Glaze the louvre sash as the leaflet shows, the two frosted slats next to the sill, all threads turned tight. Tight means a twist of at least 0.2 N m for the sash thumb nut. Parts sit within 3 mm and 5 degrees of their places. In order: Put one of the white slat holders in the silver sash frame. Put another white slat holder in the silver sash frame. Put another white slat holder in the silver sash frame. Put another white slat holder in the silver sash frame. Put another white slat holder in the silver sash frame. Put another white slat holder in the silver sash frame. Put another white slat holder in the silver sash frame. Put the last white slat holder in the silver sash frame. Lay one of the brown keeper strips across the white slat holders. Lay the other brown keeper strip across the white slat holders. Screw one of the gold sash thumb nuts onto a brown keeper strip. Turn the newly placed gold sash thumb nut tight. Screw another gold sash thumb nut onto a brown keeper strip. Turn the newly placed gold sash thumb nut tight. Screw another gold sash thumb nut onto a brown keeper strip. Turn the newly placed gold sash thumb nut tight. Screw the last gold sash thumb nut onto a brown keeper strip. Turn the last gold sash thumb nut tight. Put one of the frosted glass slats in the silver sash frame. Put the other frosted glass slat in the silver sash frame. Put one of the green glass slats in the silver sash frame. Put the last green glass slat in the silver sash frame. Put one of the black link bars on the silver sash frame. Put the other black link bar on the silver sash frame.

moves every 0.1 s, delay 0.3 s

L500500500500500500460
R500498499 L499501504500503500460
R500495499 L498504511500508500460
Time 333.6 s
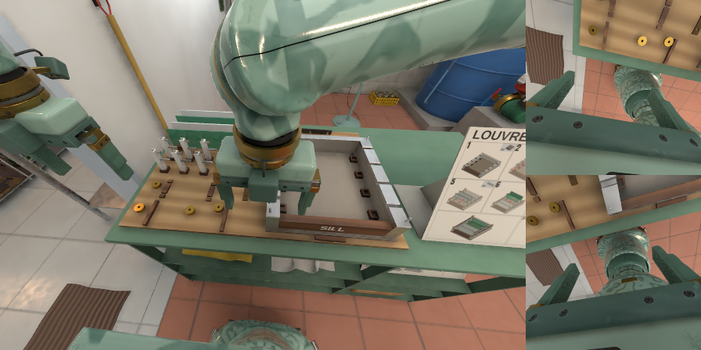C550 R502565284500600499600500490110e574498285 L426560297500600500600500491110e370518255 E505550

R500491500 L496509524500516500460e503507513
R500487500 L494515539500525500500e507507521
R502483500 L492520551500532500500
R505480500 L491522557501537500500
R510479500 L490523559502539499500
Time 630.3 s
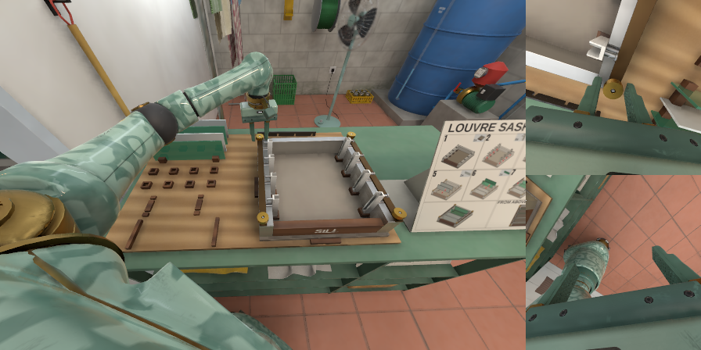C549 R614548239500600500585500447110e622514171 L497597375501600500401501484035e441554331 E532549

hold
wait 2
L499499499500502500500
L499499499500508500500
L499499499500514500500
L500499500500513500500
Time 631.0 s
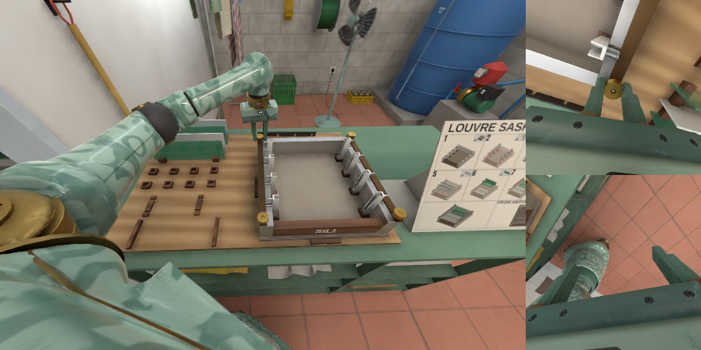C549 R614548239500600500585500447110e623514171 L497597375500600500401500483025e441554331 E532549

L500499500500509500500
L500499499500507499500
L500499499500506499500
L499500499500506500500
L499500500500506500500
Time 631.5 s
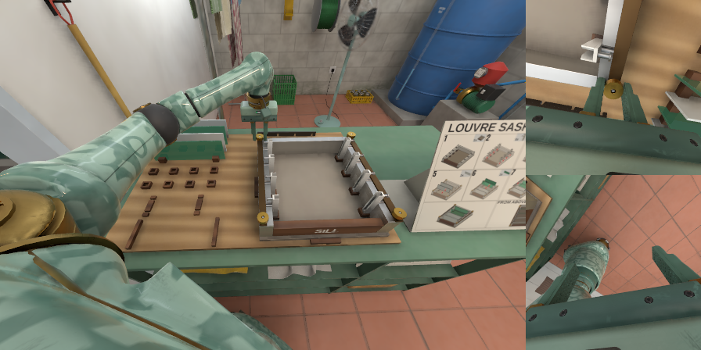C549 R614548239500600500585500447110e623514171 L497597375500600499400500500026e442554331 E532549

L500500500500506500500
L500500500500506500500
L500500500501506500500
L500500499501506500500
L499500499500506500500
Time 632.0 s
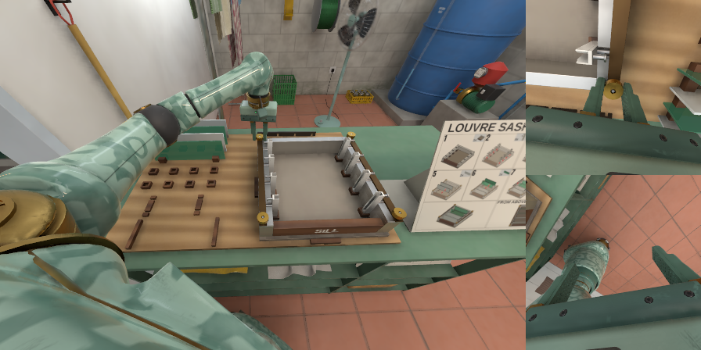C549 R614548239500600500585500447110e623514171 L497597375500600499401500511026e442555331 E532549

L499499499499507499500
L500500500500511499500
L500500500500515500500
L500500500500516500500
L500500500500517500500
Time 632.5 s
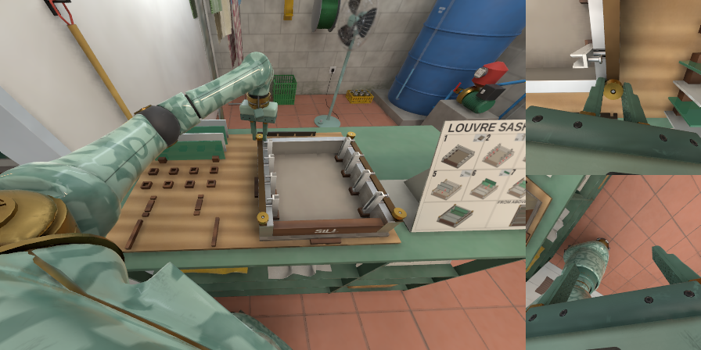C549 R614548239500600500585500447110e622514171 L497597375500600499403501524026e442556331 E532549

L500500499501517500500
L500499499500517499500
L500499499500518499500
L500500500501495500500
hold
